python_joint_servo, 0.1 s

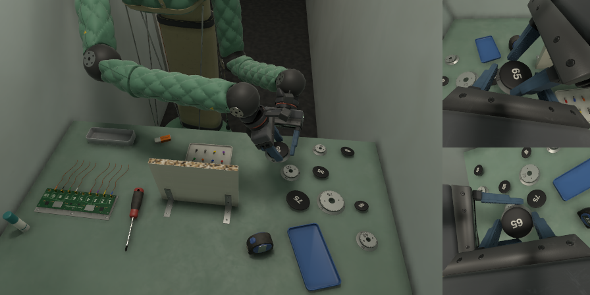R joints 53 -19 -77 69 57 -68 160, 575 562 166, -8 51 -86, 99 15 0, 64. L joints -8 1 41 124 40 -68 134, 572 561 155, 86 1 -51, -9 -98 -16, 76. Torso joints 856. Camera 1135 583 843, -59 -21 -78, -28 96 -5
right.servo_j([0.916, -0.324, -1.345, 1.206, 0.997, -1.187, 2.798])
right.gripper.move(0.064)
left.servo_j([-0.136, 0.012, 0.709, 2.156, 0.701, -1.185, 2.344])
left.gripper.move(0.076)
torso.move(0.856)

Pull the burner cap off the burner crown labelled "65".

right.servo_j([0.917, -0.324, -1.344, 1.204, 0.999, -1.190, 2.798])
right.gripper.move(0.054)
left.servo_j([-0.136, 0.012, 0.709, 2.155, 0.702, -1.185, 2.345])
left.gripper.move(0.066)
